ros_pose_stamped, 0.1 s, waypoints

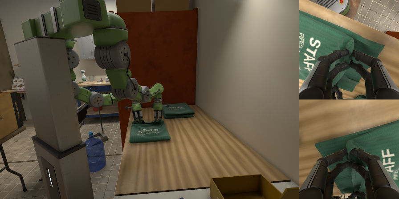R 604 -60 60, 1 1 -100, -90 -44 -1, 0, tips 18 -9 145, 18 7 145, -18 4 143, -18 -5 144. L 505 69 61, 0 -8 -100, 51 86 -7, 1, tips 18 9 145, 18 -8 144, -18 -8 144, -18 7 144. Base. Camera -365 -718 533, 77 59 -25, 60 -80 -5
right_pose: {position: {x: 0.6043, y: -0.0599, z: 0.0598}, orientation: {x: -0.849, y: 0.529, z: -0.003, w: 0.006}}
right_gripper: {position: 0.0001}
right_thumb: {thumb_x: 0.0184, thumb_y: -0.0087, thumb_z: 0.1446}
right_index: {index_x: 0.0184, index_y: 0.0074, index_z: 0.1446}
right_middle: {middle_x: -0.0184, middle_y: 0.0044, middle_z: 0.1433}
right_ring: {ring_x: -0.0184, ring_y: -0.0053, ring_z: 0.1437}
left_pose: {position: {x: 0.5046, y: 0.0690, z: 0.0607}, orientation: {x: 0.264, y: 0.964, z: -0.038, w: 0.013}}
left_gripper: {position: 0.0008}
left_thumb: {thumb_x: 0.0180, thumb_y: 0.0090, thumb_z: 0.1446}
left_index: {index_x: 0.0184, index_y: -0.0078, index_z: 0.1437}
left_middle: {middle_x: -0.0184, middle_y: -0.0080, middle_z: 0.1441}
left_ring: {ring_x: -0.0184, ring_y: 0.0074, ring_z: 0.1440}
base: {forward: 0.0000, left: 0.0000, turn_left: 0.000}

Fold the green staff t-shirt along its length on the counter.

right_pose: {position: {x: 0.6120, y: -0.0533, z: 0.0477}, orientation: {x: -0.842, y: 0.539, z: -0.001, w: 0.001}}
right_gripper: {position: 0.0000}
right_thumb: {thumb_x: 0.0180, thumb_y: 0.0115, thumb_z: 0.1334}
right_index: {index_x: 0.0184, index_y: -0.0216, index_z: 0.1263}
right_middle: {middle_x: -0.0184, middle_y: -0.0215, middle_z: 0.1272}
right_ring: {ring_x: -0.0184, ring_y: 0.0214, ring_z: 0.1275}
left_pose: {position: {x: 0.5137, y: 0.0767, z: 0.0485}, orientation: {x: 0.250, y: 0.967, z: -0.043, w: 0.010}}
left_gripper: {position: 0.0000}
left_thumb: {thumb_x: 0.0187, thumb_y: -0.0101, thumb_z: 0.1343}
left_index: {index_x: 0.0184, index_y: 0.0190, index_z: 0.1277}
left_middle: {middle_x: -0.0184, middle_y: 0.0205, middle_z: 0.1271}
left_ring: {ring_x: -0.0184, ring_y: -0.0196, ring_z: 0.1270}
base: {forward: -0.0004, left: -0.0003, turn_left: 0.000}
